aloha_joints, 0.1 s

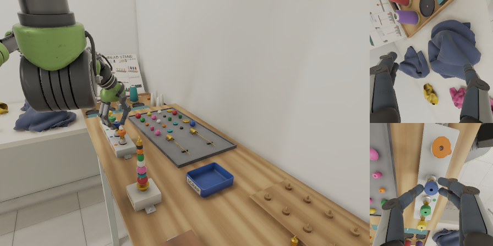R joints -39 -1 93 -35 -73 -116, 438 -4 82, -1 1 -100, -94 34 1, 28, tips 0 -24 145, 12 21 147, -12 21 146. L joints 28 8 94 -6 -108 -8, 521 467 148, 49 27 -83, -80 -25 -55, 126, tips 0 75 145, 12 -74 147, -12 -74 147. Torso joints 812. Base. Camera -157 -542 419, 84 37 -40, 41 -91 1
[0.483, 0.147, 1.635, -0.111, -1.877, -0.142, 1.00, 0.000, 0.075, 0.145, 0.012, -0.074, 0.147, -0.012, -0.074, 0.147, -0.685, -0.014, 1.631, -0.605, -1.269, -2.031, 0.22, 0.000, -0.024, 0.145, 0.012, 0.021, 0.147, -0.012, 0.021, 0.146, 0.812, 0.000, 0.000, 0.000]

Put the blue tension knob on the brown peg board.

[0.483, 0.147, 1.636, -0.111, -1.878, -0.142, 1.00, 0.000, 0.075, 0.145, 0.012, -0.074, 0.147, -0.012, -0.074, 0.147, -0.709, 0.083, 1.521, -0.690, -1.606, -1.572, 0.24, 0.000, -0.023, 0.145, 0.012, 0.023, 0.147, -0.012, 0.023, 0.146, 0.812, 0.000, 0.000, 0.000]
